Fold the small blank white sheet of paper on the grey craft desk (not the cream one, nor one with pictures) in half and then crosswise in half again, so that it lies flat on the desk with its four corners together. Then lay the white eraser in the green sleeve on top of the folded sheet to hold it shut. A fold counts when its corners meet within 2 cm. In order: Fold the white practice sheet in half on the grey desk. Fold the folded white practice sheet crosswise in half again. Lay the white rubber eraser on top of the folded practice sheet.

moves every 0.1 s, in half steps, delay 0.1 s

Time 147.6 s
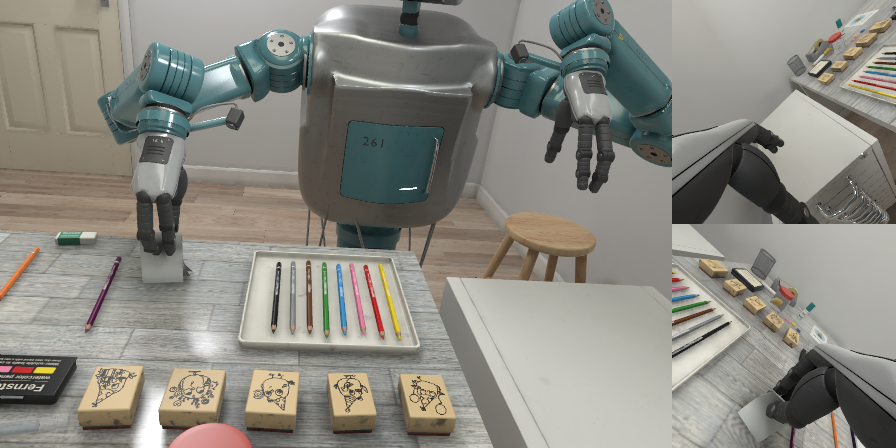C525 R451580395500600500498500400005t515531625i521549625m504552626e413560475 L590554428500600500494500600096t515512623i521394624m504394625e647546465

Rm500495497
hold
R500496500498500501500
R501486502491500501500
R502478499484498500500
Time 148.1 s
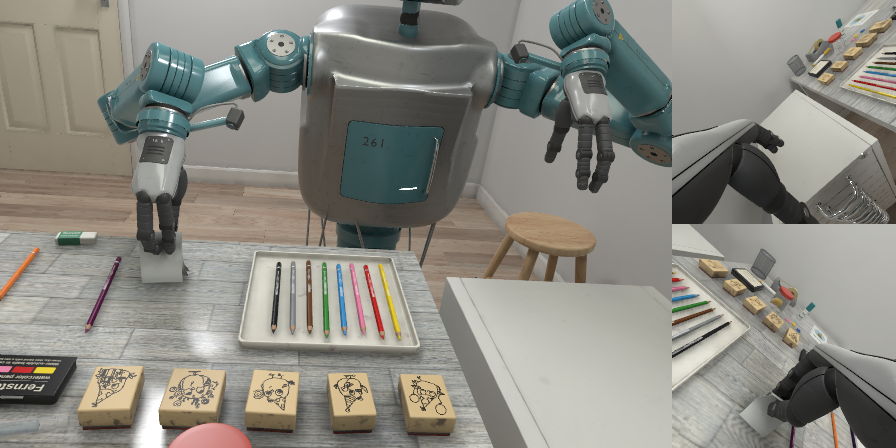C525 R451580395500600499498499400003t514532625i520548625m504551626e412560475 L590554428500600500494500600096t515512623i521394624m504394625e647546465

R504482495474498499500
R507492489467496499500
R511500487462494499500
R512504486461494498500
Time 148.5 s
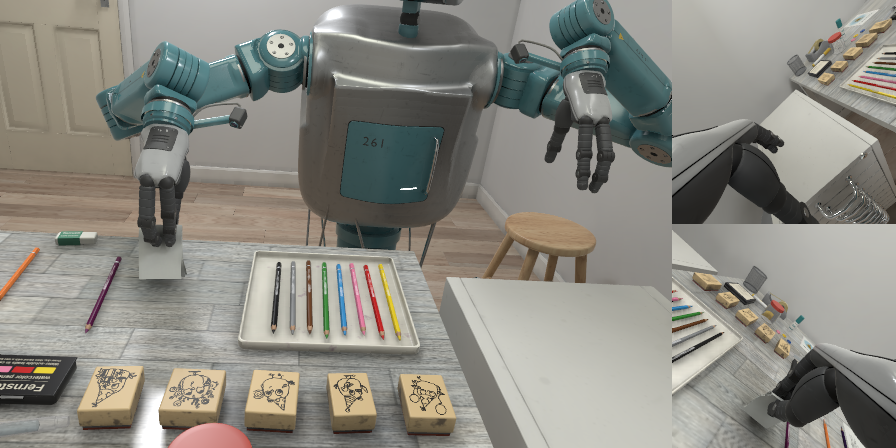C525 R452577392501598480500480402003t514532625i520548625m504551626e409560482 L590554428500600500494500600096t515512623i521394624m504394625e648546465

R512504486461494498500
R511504484462496499500e490508534
R511504484462496499500e496516528
R511508487462494499500
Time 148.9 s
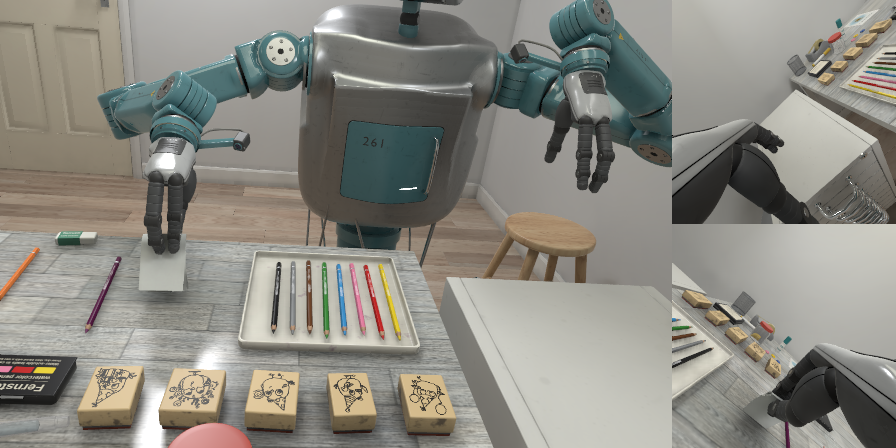C525 R454577388503589454503454411003t514532625i520548625m504551626e407562489 L590554428500600500494500600096t515512623i521394624m504394625e648546465

R508518498461494498500i500494498
R504526511464496498500
R502536527472496500500
R497540534484498500500
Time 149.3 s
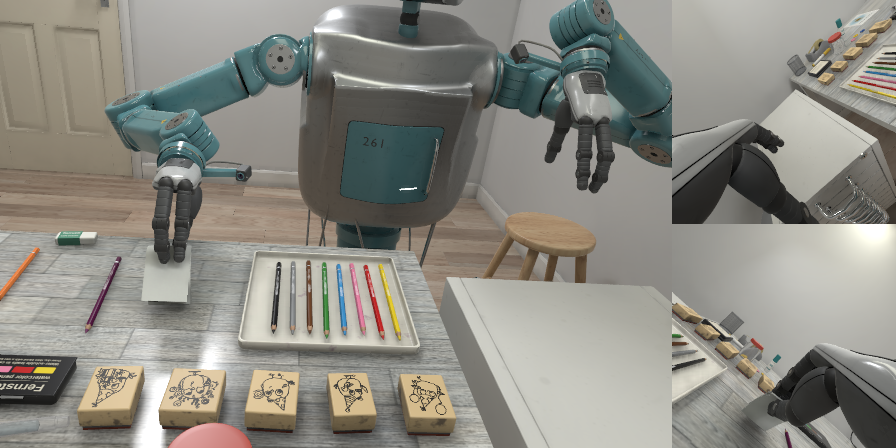C525 R456580388506574433505433426002t515533625i521549625m504551626e408571498 L590554428500600500494500600096t515512623i521394624m504394625e648546465

R495536535
R497528530498500501500
R498520520
R499512510m501494498
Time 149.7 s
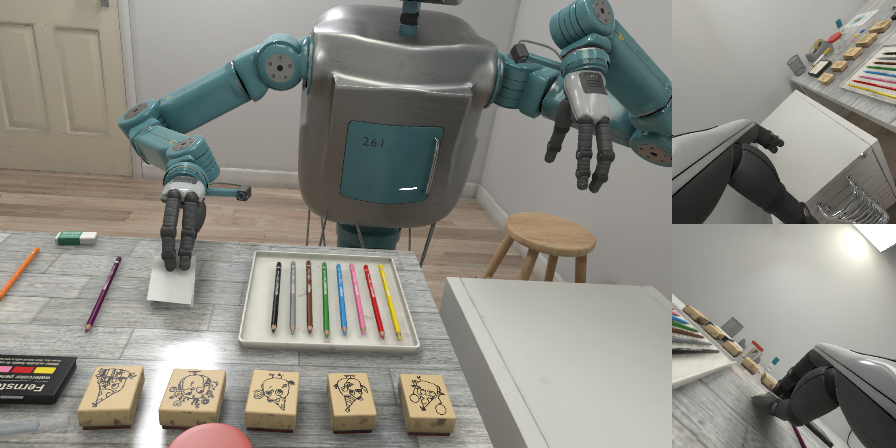C525 R455587395507570429506429430002t515533625i521549625m504551626e409575506 L590554428500600500494500600096t515512623i521394624m504394625e648546465

R500506504
hold
Rt501514496i499492497
hold
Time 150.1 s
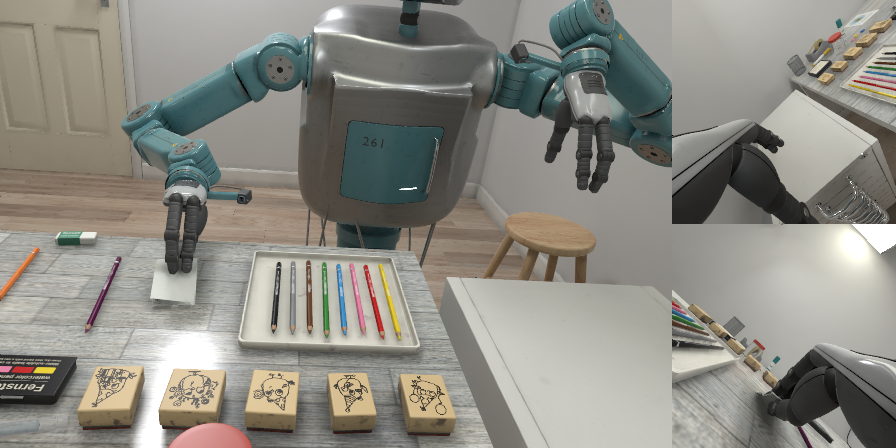C525 R455588396506570429506429430002t515533625i521549625m505551626e410576507 L590554428500600500494500600096t515512623i521394624m504394625e647546465

hold
R499502498t501511497i499496498m500498498
Rt500501499i500509502m499509500
R497504499t500490499i500520501m499519500
R498504501t500487499i500524500m500521500
R499502505t501487499i500521498m500517499
R501500509i500512498e494492506
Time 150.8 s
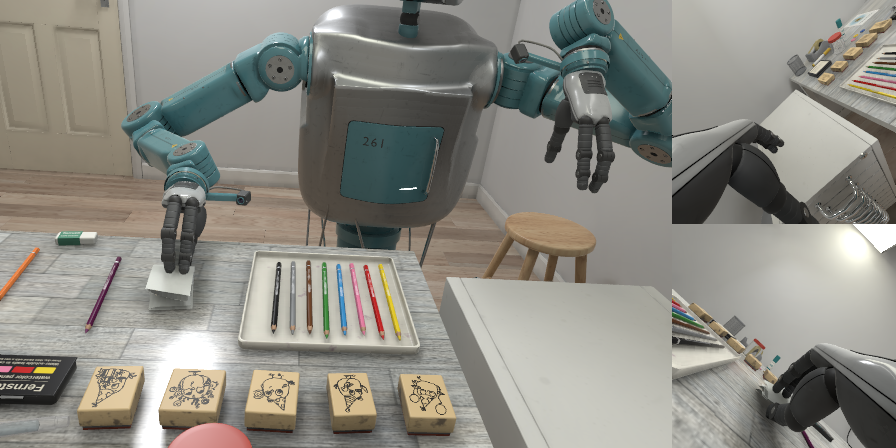C525 R455589396506571429506429430029t515525624i521568626m504570626e410576508 L590554428500600500494500600096t515512623i521394624m504394625e647546465

R500500512i500504500m500502500
R499498514t500494501i500499500
R499496517
R498494520t500495501i500499500m500499500
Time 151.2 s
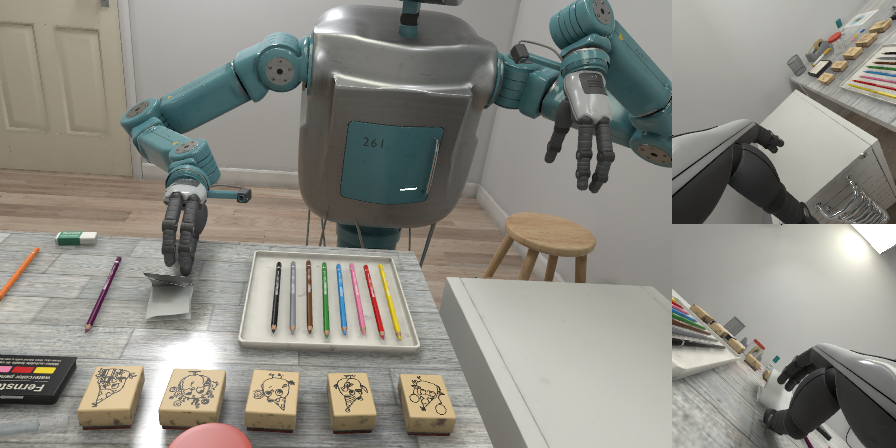C525 R455588398506571429506429430039t515520624i521574625m504575625e408574510 L590554428500600500494500600096t515512623i521394624m504394625e647546465

R498490520t500496501
R498486520
R498480515503500501500t500501500
R498478508509500499500t500503500
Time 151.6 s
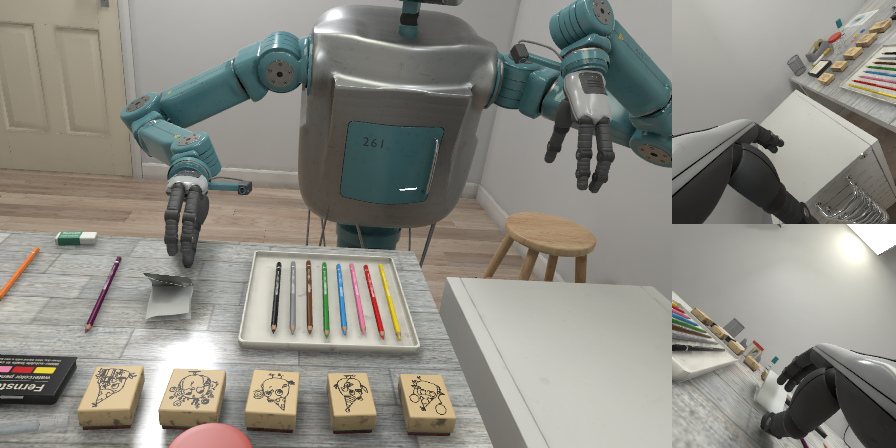C525 R454586402506571429506429430043t515516625i521574625m504574625e407572513 L590554428500600500494500600096t515512623i521394624m504394625e647546465

R499470503517500501500t500504500
R499460503524500502500
R500458500530500503500
R503468493533500504500
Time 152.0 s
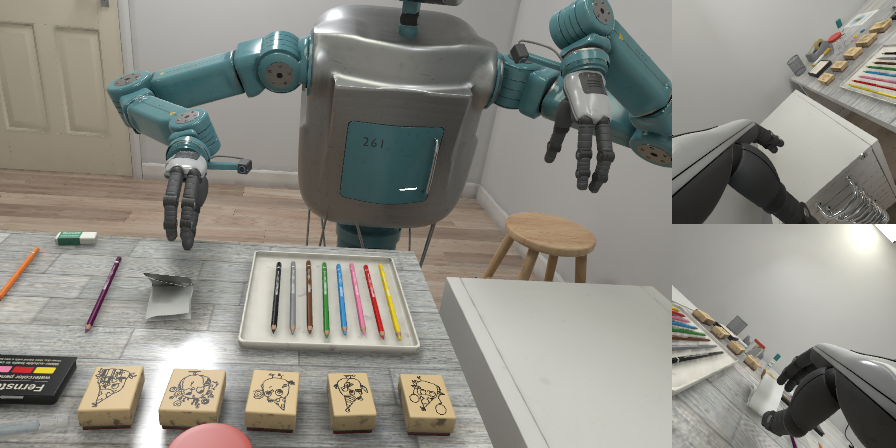C525 R454580404506578438507437422040t515519625i521574625m504574625e402558508 L590554428500600500494500600096t515512623i521394624m504394625e647546465

R503480489533500504500
R499486487534500503500
R499490487534500503500
R502490485534500503500
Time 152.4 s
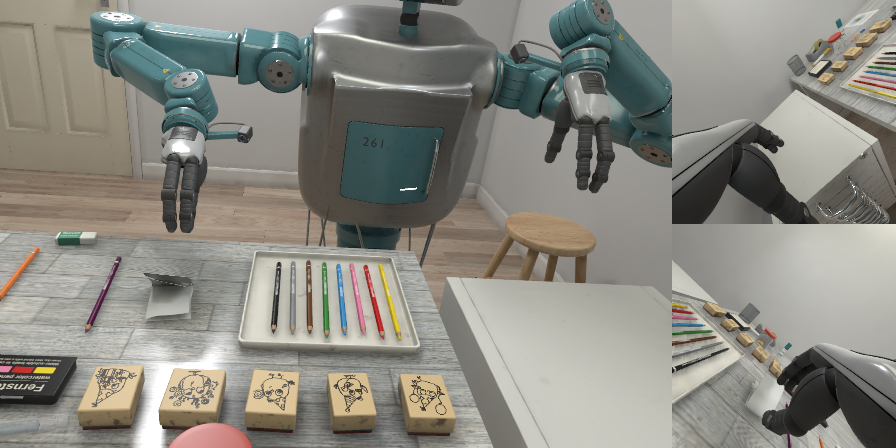C525 R454576402504592461508460409039t515520625i521574625m504574625e402521495 L590554428500600500494500600096t515512623i521394624m504394625e647546465

R502492485534500503500
R502490485534500503500
R501490486532500502500
R502492487527500502500
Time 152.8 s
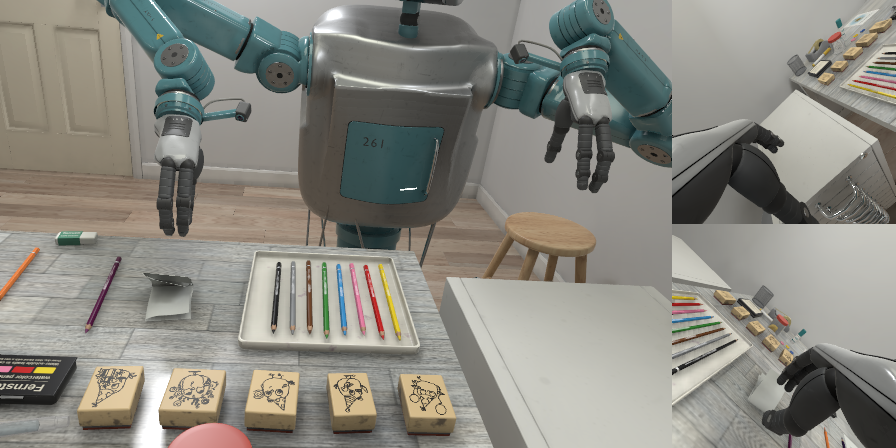C525 R455574400501599484509484402039t515520625i521574625m504574625e415499485 L590554428500600500494500600096t515512623i521394624m504394625e647546465

R501494490522502501500
R500496493516502500500
R501498497509500499500
R500500500
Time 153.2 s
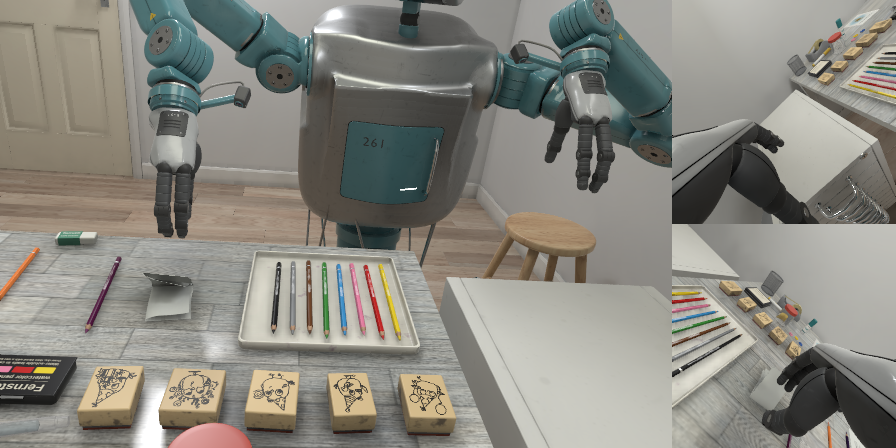C525 R455573399500600498509498400039t515520625i521574625m504574625e421493481 L590554428500600500494500600096t515512623i521394624m504394625e647546465

hold
hold
R499510494500498500500t500504500i500497500m500496500
R496518486500494500500t500509500i500491500m500491500
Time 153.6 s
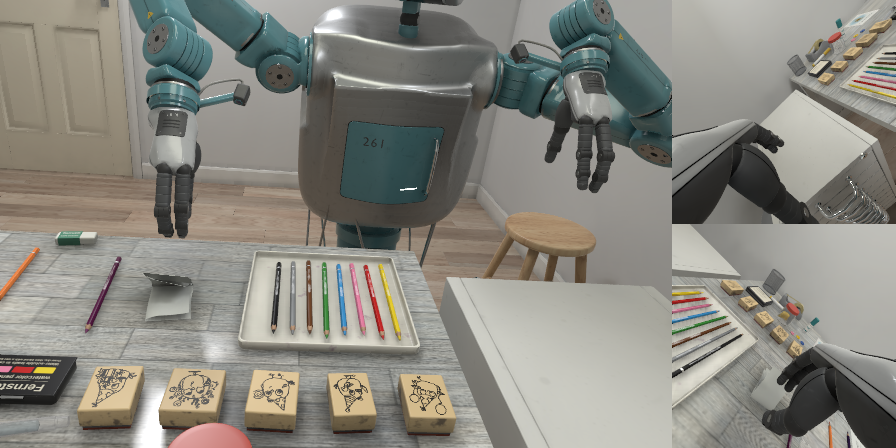C525 R455573399500600499509499400039t515520625i521574625m504574625e421493481 L590554428500600500494500600096t515512623i521394624m504394625e647546465

R493528476501492502500t500512500i500488500m500488500
R491534473503490501500t500512500i500488500m500487500
R493534476502490499500t500503499i500498499m500499499
R493528481500492500500t500507498i500496499m500497499
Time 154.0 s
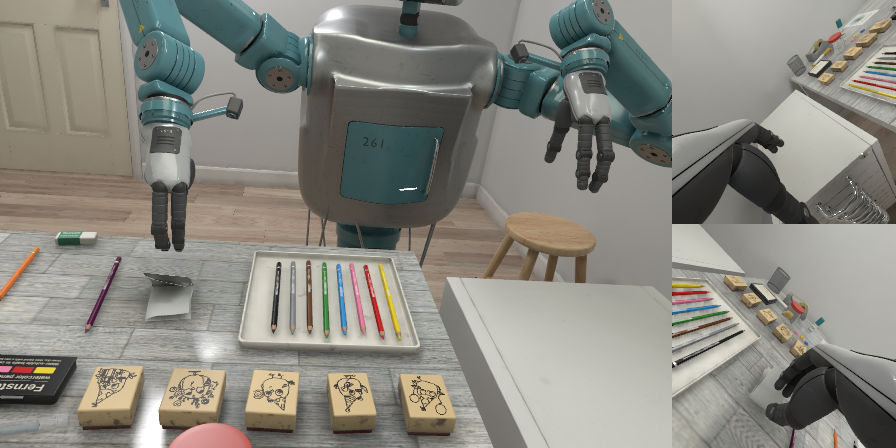C525 R453579394500600500515500401014t515532625i521561626m504561626e421498475 L590554428500600500494500600096t515512623i521394624m504394625e647546465

R496524489t500503500i500497500m500497500
R500526496500498500500t500502500i500498500m500497500
R500526500t500504499i500497499m500498499
R498524501t500499500i500501500m500499500
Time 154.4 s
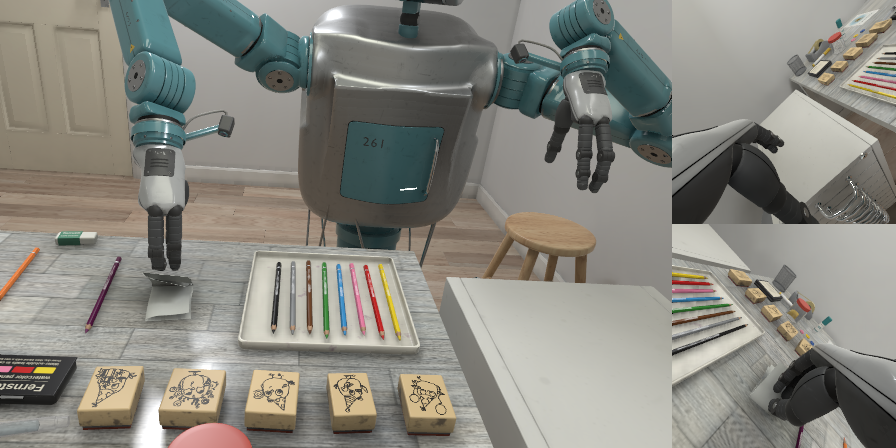C525 R453585392500600500518500402009t516535624i521559625m504559625e421501472 L590554428500600500494500600096t515512623i521394624m504394625e647546465

R501524502t500502500i500498500m500499500
R500522500t500505499i500496500m500498500e507502489
R500520500t500498500i500501500m500501500e507502489
R500520500t500501500i500499500m500499500
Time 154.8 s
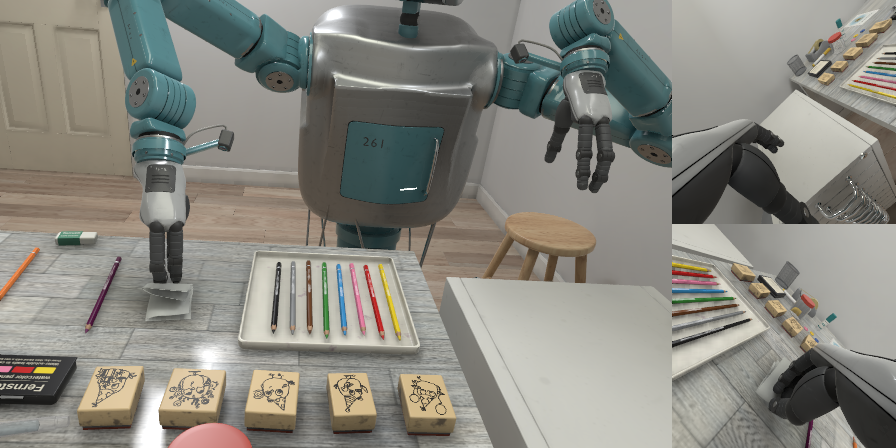C525 R453589392500600500518500402003t516539623i521556625m504557625e422501470 L590554428500600500494500600096t515512623i521394624m504394625e647546465

R500520500t499497501i500501501m500501501
R498522501i500501501m500500501
R499522503
R498524504i500503501m500502502
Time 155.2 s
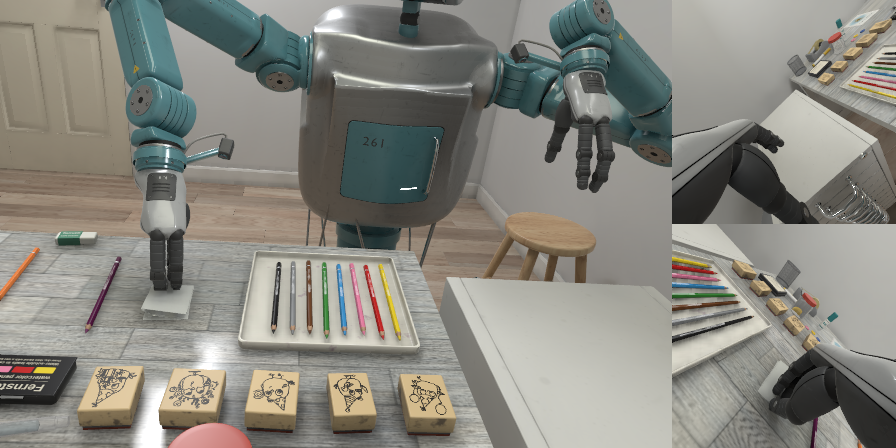C525 R453591391500600499518499402004t515537624i521555625m504556624e422502469 L590554428500600500494500600096t515512623i521394624m504394625e648546465

R499524505
R497522507i500504502
R497512507i500505502m500504503
R497502507i501506502
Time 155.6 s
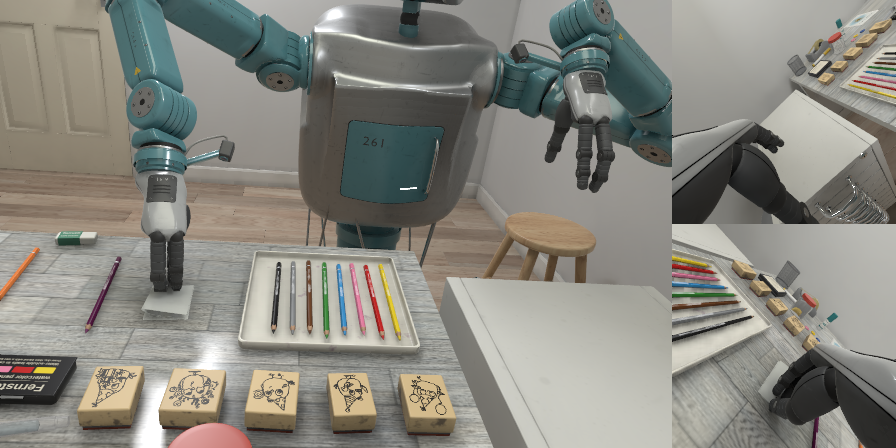C525 R453591391500600498518498402004t515536624i521555625m504556624e422502469 L590554428500600500494500600096t515512623i521394624m504394625e648546465

R498492504m500504503
R499482503
R500464500i500504501
R500450500i499500500
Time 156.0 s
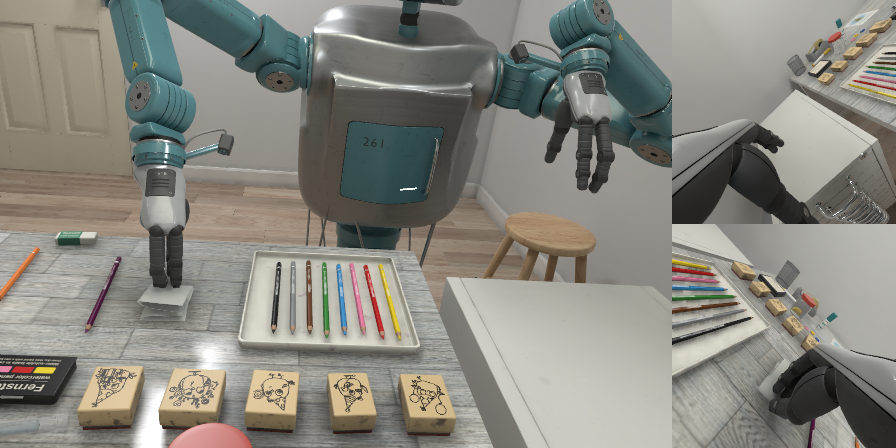C525 R453588392500600500518500402009t515536624i522560626m504559627e422500471 L590554428500600500494500600096t515512623i521394624m504394625e647546465

R500448500i500498499m500499499
R501458502i500497499m500498498
R500470500
R500478500
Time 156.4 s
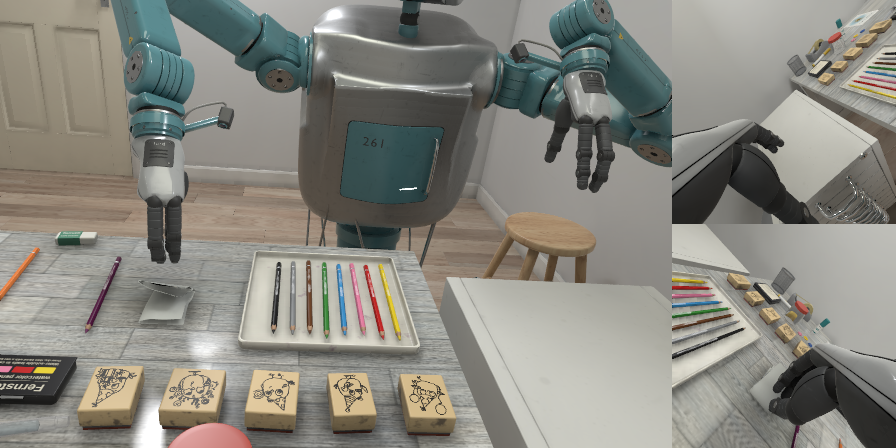C525 R453579392500600500518500402007t515536624i521558626m504558626e421498475 L590554428500600500494500600096t515512623i521394624m504394625e647546465

hold
hold
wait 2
R500500500t500495502i500507502m500503501
Rt500481503i500520503m500512503
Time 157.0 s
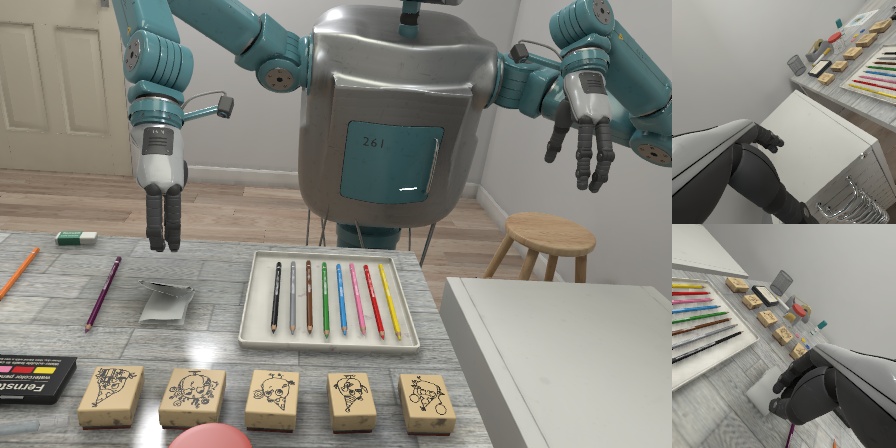C525 R453577392500600500518500402007t515536624i521558626m504558625e421498476 L590554428500600500494500600096t515512623i521394624m504394625e647546465

Rt500467502i500538501m500527504
Rt501463499i500534499m500537501
Rt501471497i500526496m500536497
Rt500481496i500514496
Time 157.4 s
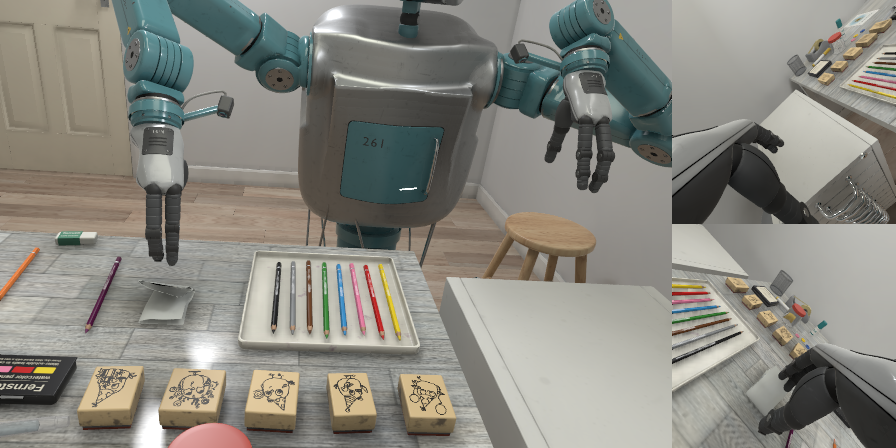C525 R453577392500600500518500402076t515501626i521596627m504589629e421498476 L590554428500600500494500600096t515512623i521394624m504394625e647546465

hold
Rm500504499
R498500501500498500500t500503501i500499500m500498500
R493500504500492500500t500504501i500496500m500495500
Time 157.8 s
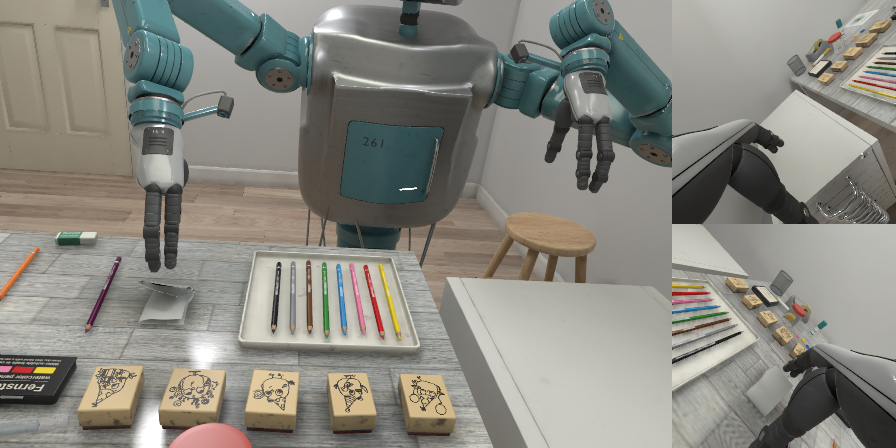C525 R453577392500600500518500402096t515488623i521603625m504606625e420498476 L590554428500600500494500600096t515512623i521394624m504394625e647546465

R486498508500484500500i500497500
R476498514500474500500t500506500m500495500
R471496517500466500500t500505500m500495500
R467498519500462500500i500504498
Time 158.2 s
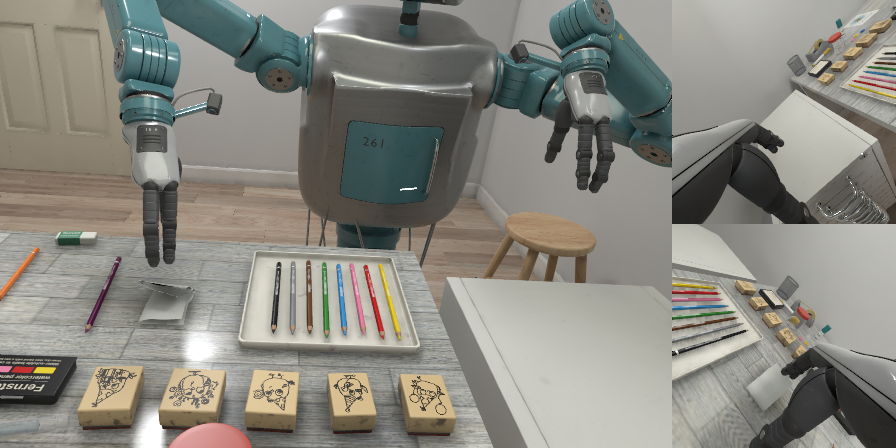C525 R449576394500600500532500405088t515495624i521595627m504600625e413506481 L590554428500600500494500600096t515512623i521394624m504394625e648546465

R468496521500462500500t500502500i500507498m500499500
R468496521500462500500t500506501i500503499m500499500
R467496519500462500500t499500500i500503498
R467498519501462502500t500499500i500502499
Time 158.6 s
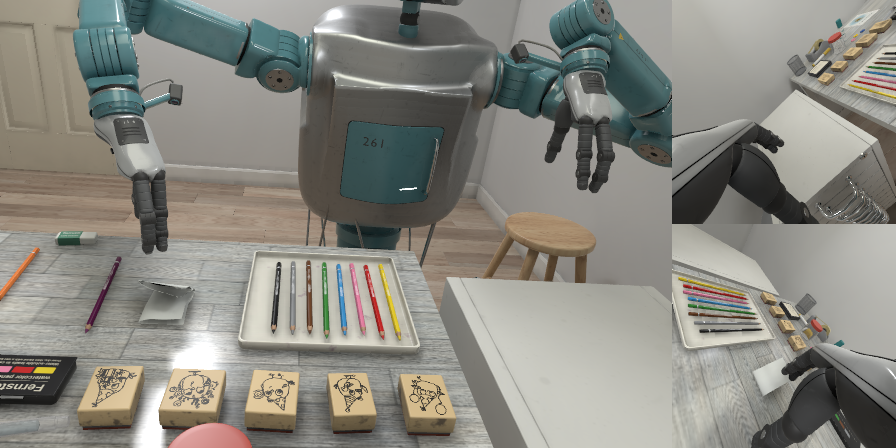C525 R443575399500600500556500417082t515500625i521596627m504597625e407516485 L590554428500600500494500600096t515512623i521394624m504394625e648546465

R468498521501462502500i500504498
R470496520500462500500
R467496519500462500500
R467500519500462500500
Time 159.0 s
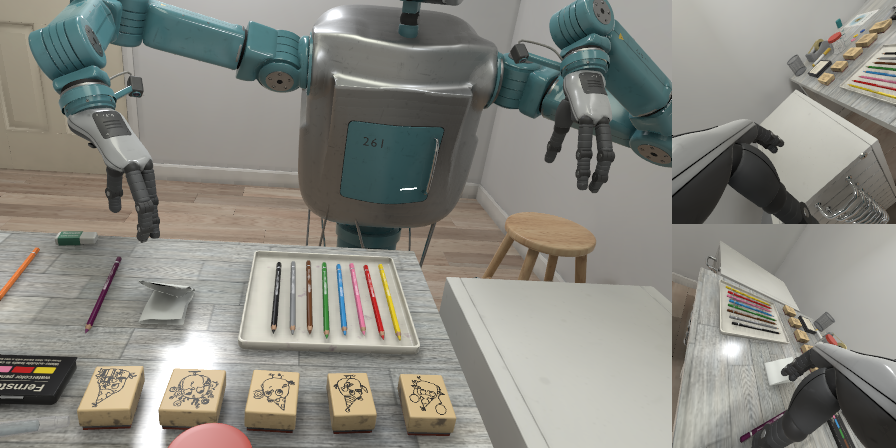C525 R436574403500600500576500435083t515498625i521595627m504597625e405521486 L590554428500600500494500600096t515512623i521394624m504394625e647546465

R467502522500462500500t500503500i500507498m500499500
R465506523500462500500t500507501i500504499m500497500
R463510524501462502500t500511501i500501500m500496500
R462514523501462502500t500497500i501505499m500501500
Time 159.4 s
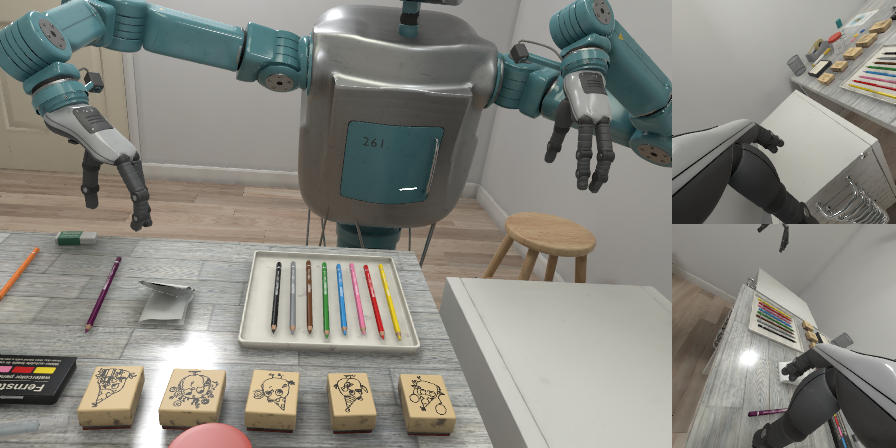C525 R429575407501600499591499458079t515502625i521597627m504595625e405522484 L590554428500600500494500600096t515512623i521394624m504394625e647546465

R462514523500462500500i501503498
R462514525500462500500t500492499
R462514525501464502500
R462514525501464502500
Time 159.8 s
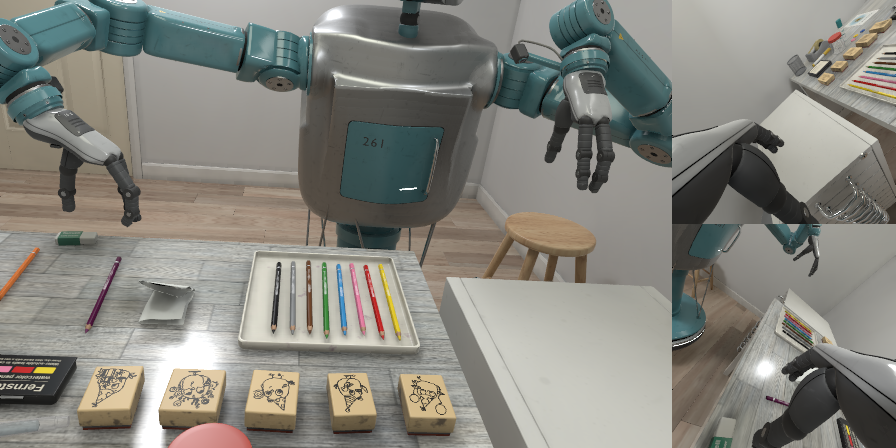C525 R421578412501600499599499485083t515498625i521596627m504596625e407523481 L590554428500600500494500600096t515512623i521394624m504394625e647546465

R463514524500464500500
R466512521500466500500t500501500i500507498
R471510517501472502500t500505501i500505499m500498500
R478508513501480502500t500510501i500501500m500496500
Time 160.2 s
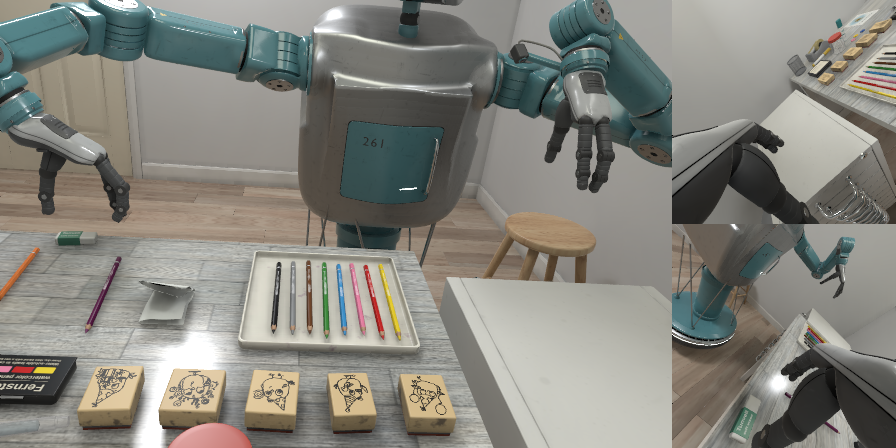C525 R413581417501600499600499509084t515498625i521597627m504596625e409524477 L590554428500600500494500600096t515512623i521394624m504394625e647546465

R486506508501486502500t500510501i500498500
R493504504t500508500i500497501
Rt500492499i500500499m500503500
R498500501500500500500i500503498
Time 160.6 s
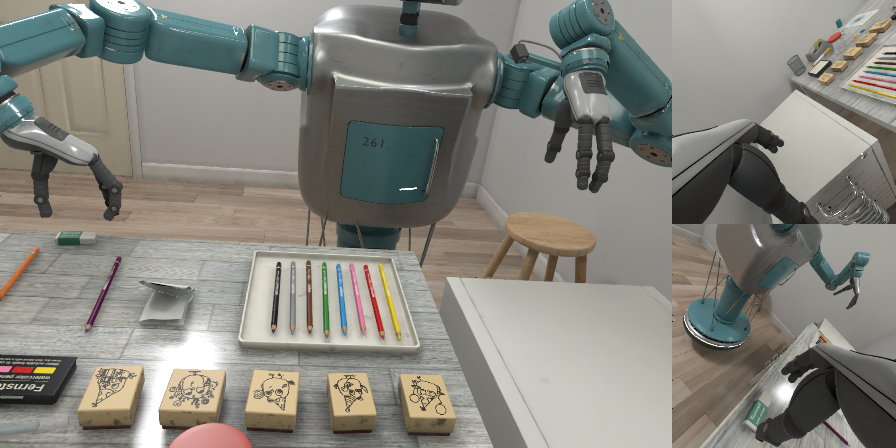C525 R411582419500600500598500518072t515508625i521597627m504593625e409524476 L590554428500600500494500600096t515512623i521394624m504394625e647546465

hold
Ri500500499
R500504500i500498500
R498512501500498500500
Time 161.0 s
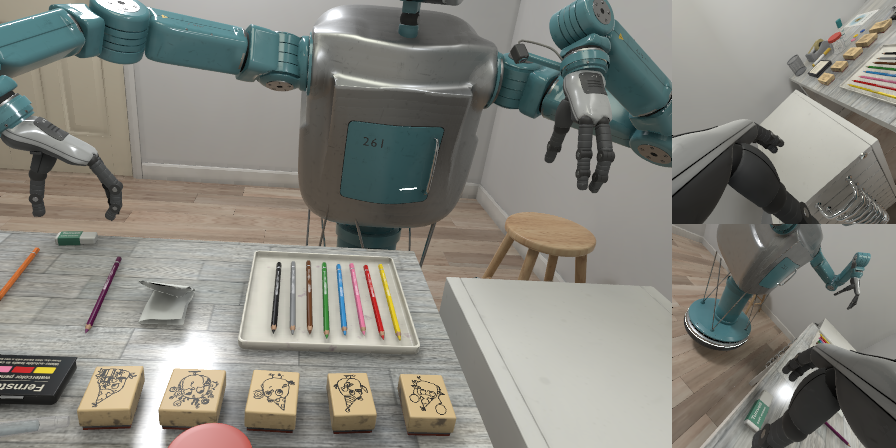C525 R411582419500600500598500518084t515498625i521598625m504596625e409524476 L590554428500600500494500600096t515512623i521394624m504394625e647546465

R498522504500496500500
R496530505
R497532502500498500500
R498530501
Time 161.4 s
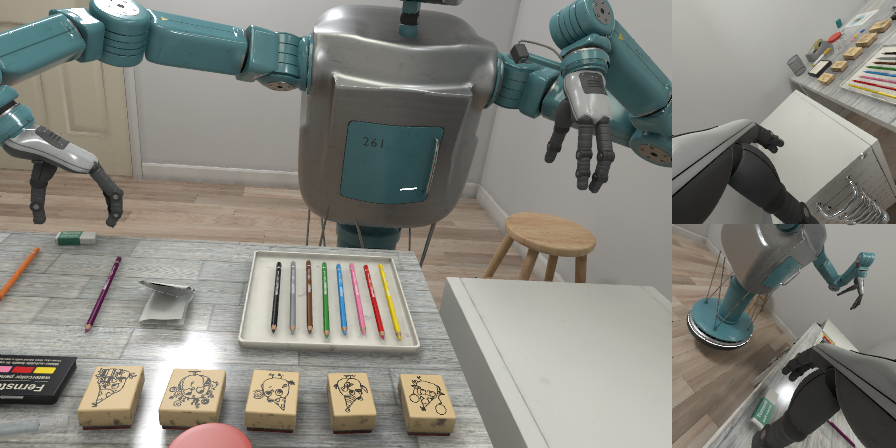C525 R410586419500600500598500520084t515498625i521596625m504596625e409526475 L590554428500600500494500600096t515512623i521394624m504394625e647546465

R500524500
R500518500
R500510500
hold
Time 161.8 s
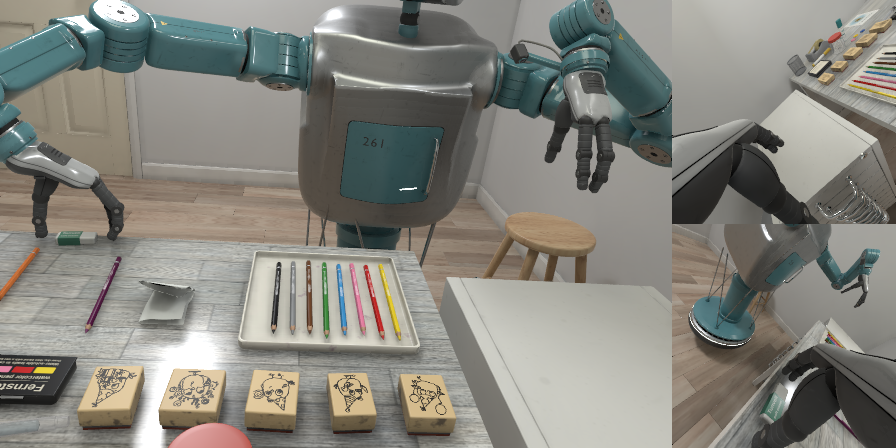C525 R410591419500600500598500520084t515498625i521596625m504596625e409528474 L590554428500600500494500600096t515512623i521394624m504394625e647546465

hold
hold
Rt500504500i500495500m500495500
hold
Rt500504500i500495500m500495500
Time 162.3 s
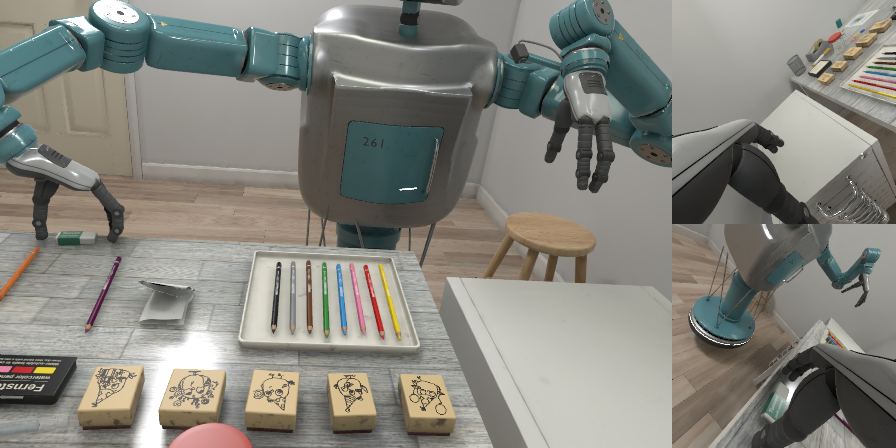C525 R410591420500600500598500520082t515498625i521595625m504595625e409528474 L590554428500600500494500600096t515512623i521394624m504394625e647546465

Rt500504500i500495500m500495500
Rt500504500i500495500m500495500
Rt500504500i500495500m500495500
Rt500504500i500495500m500495500
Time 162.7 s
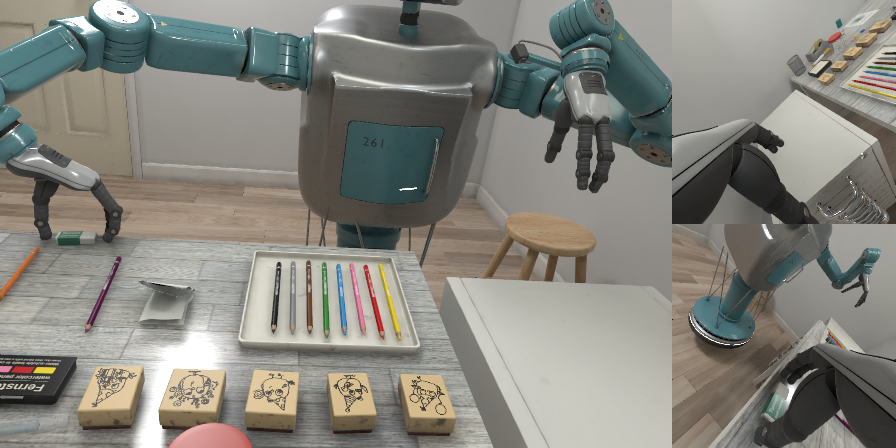C525 R410591420500600500598500520068t515504625i521588625m504588625e409528474 L590554428500600500494500600096t515512623i521394624m504394625e647546465

Rt500504500i500495500m500495500
Rt500504500i500495500m500495500
Rt500504500i500495500m500495500
Rt500504500i500495500m500495500
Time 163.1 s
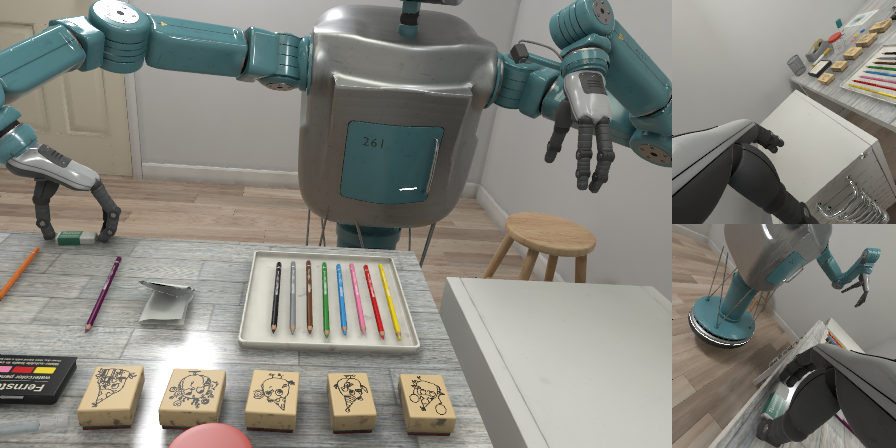C525 R410591420500600500598500520058t515509625i521582625m504582625e409528474 L590554428500600500494500600096t515512623i521394624m504394625e647546465

Rt500504500i500495500m500495500
Rt500504500i500495500m500495500
Rt500501500i500499500m500499500
Rt500506500i500498500
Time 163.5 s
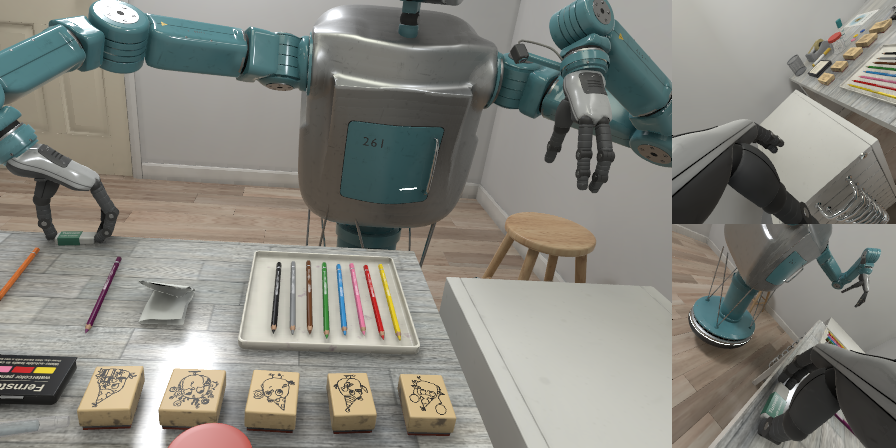C525 R410591420500600500598500520052t515510625i521577625m504578626e409528474 L590554428500600500494500600096t515512623i521394624m504394625e647546465

Rt500511499i500495499m500498499
Rt500513499i500493499m500497499
Rt501513499i500492499m500494499
Ri500491499
hold
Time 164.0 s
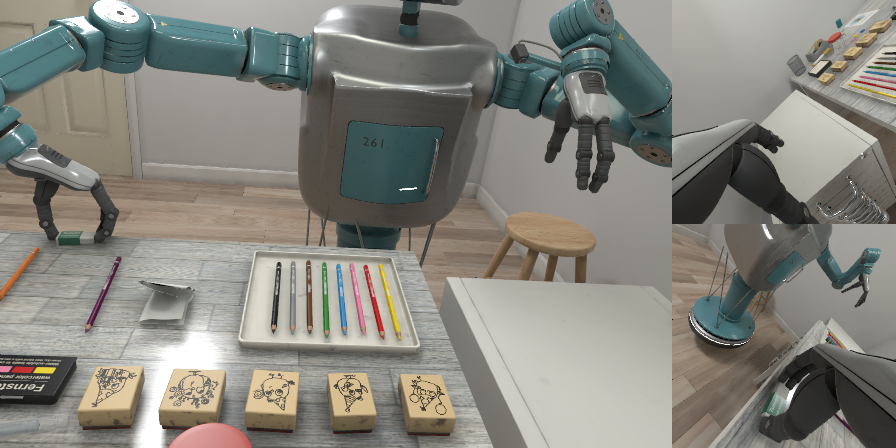C525 R410591420500600500598500520049t515512625i521576625m504577625e409528474 L590554428500600500494500600096t515512623i521394624m504394625e647546465

hold
R500480500
R502458499
R506440494500508500500
R510436489499518498500
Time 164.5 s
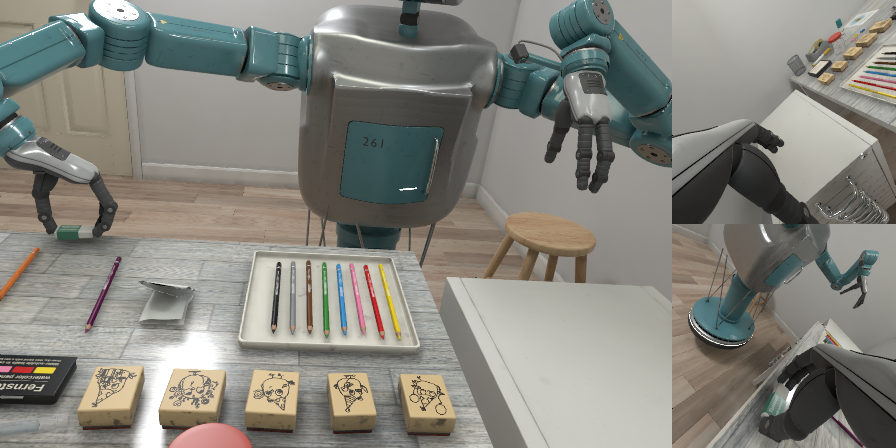C525 R410586419500600500598500520049t515512625i521576625m504576625e409525476 L590554428500600500494500600096t515512623i521394624m504394625e647546465

R516454481499528498500
R521478476498534497500
R524494474498536497500
R524496474496538498500
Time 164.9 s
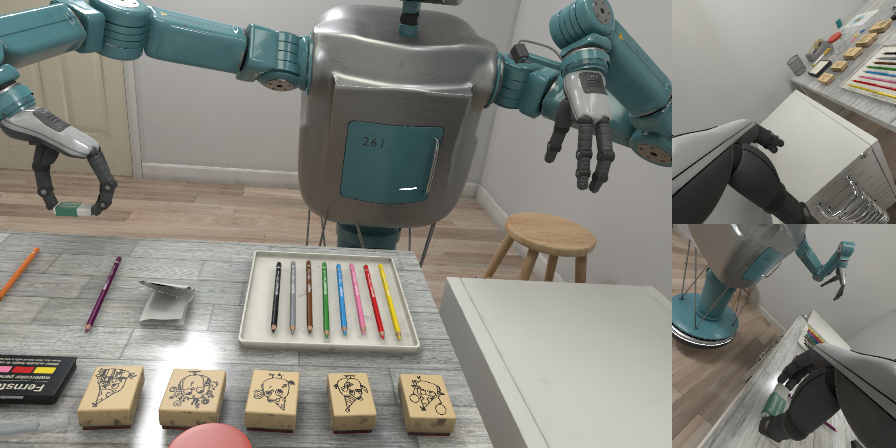C525 R414578415502600499600498499049t515512625i521576625m504576625e407524479 L590554428500600500494500600096t515512623i521394624m504394625e647546465

R524494474496538498500
R524494474497538495500
R524494474497538495500
R524494474496540498500
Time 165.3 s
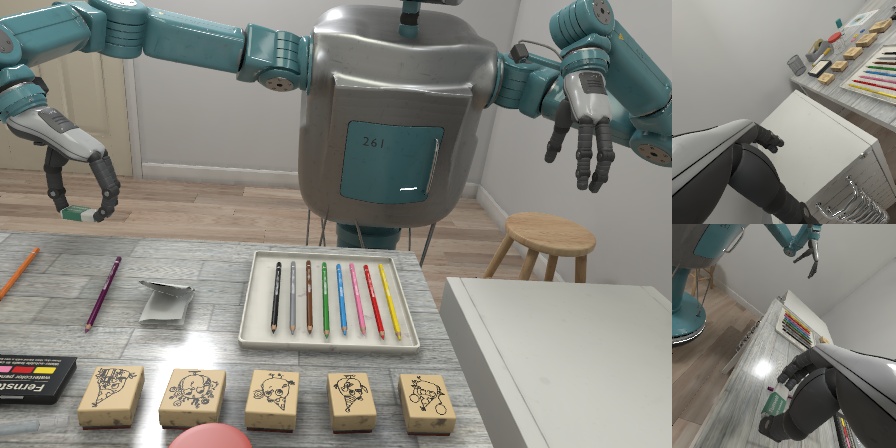C525 R419577410503600496596496472049t515512625i521576625m504576625e405524484 L590554428500600500494500600096t515512623i521394624m504394625e647546465

R524494474496540498500
R524494474498538497500
R522494475498538497500
R524494474496538498500
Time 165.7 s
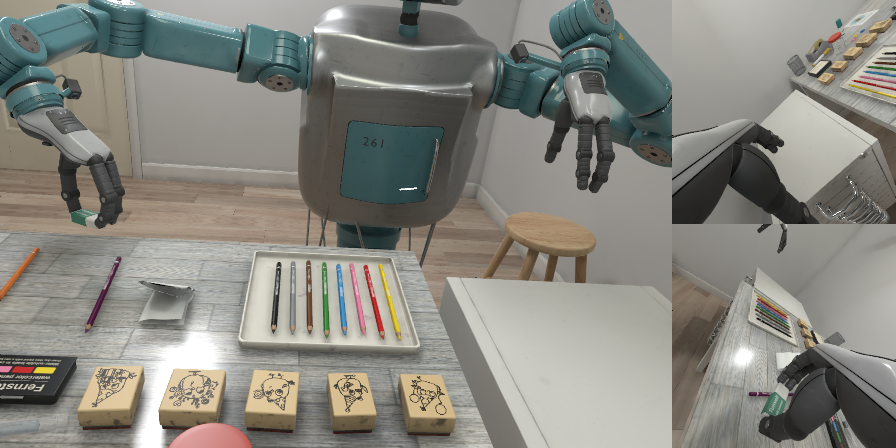C525 R424576404504600494584494446049t515512625i521576625m504576625e404525488 L590554428500600500494500600096t515512623i521394624m504394625e647546465

R524494474496538498500
R524494474498538497500
R527498472498538497500
R533498469495538496500
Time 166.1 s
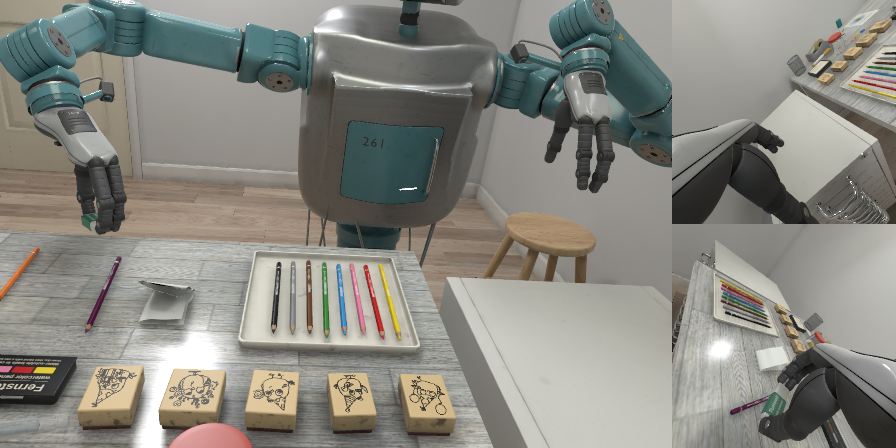C525 R429575399503600491566491425049t515512625i521576625m504576625e403524489 L590554428500600500494500600096t515512623i521394624m504394625e647546465

R540502465495538496500
R542504461497538495500
R544506457498540497500e531438463
R544506457498540497500
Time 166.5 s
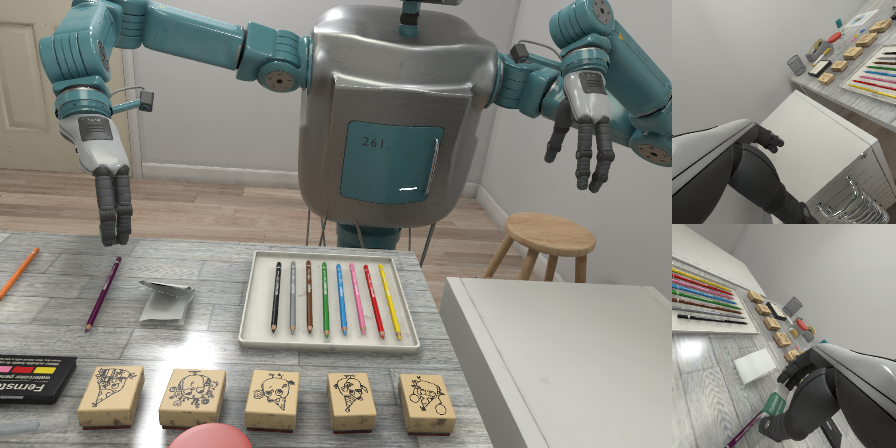C525 R437575391503599488543488411049t515512625i521576625m504576625e407516484 L590554428500600500494500600096t515512623i521394624m504394625e647546465

R545506459496538498500
R545508459498538497500
R541506464498534497500e561450447
R535504470498530497500e537484461
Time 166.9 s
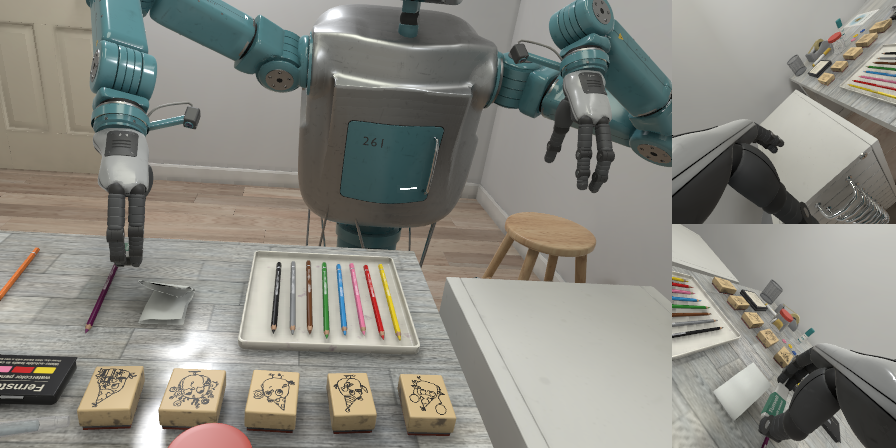C525 R447577382501599486518486403049t515512625i521576625m504576625e420501473 L590554428500600500494500600096t515512623i521394624m504394625e647546465

R523504477498522497500
R516502484498516497500
R509500492
hold
